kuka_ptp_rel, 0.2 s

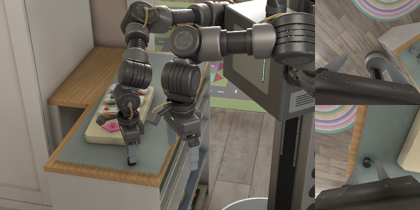R joints 105 -6 -119 74 -65 22 1, 562 -3 45, 0 0 -100, -17 -99 0, 42. L joints 137 31 -132 92 -75 38 141, 541 330 259, 0 0 -100, 0 -100 0, 110. Torso joints 638. Base. Camera 1001 1292 1024, -33 -80 -51, -91 40 -4

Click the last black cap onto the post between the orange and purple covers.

R: PTP_REL {A1 -0.96, A2 -0.07, A3 -0.38, A4 -0.37, A5 0.44, A6 -0.68, A7 -0.17}
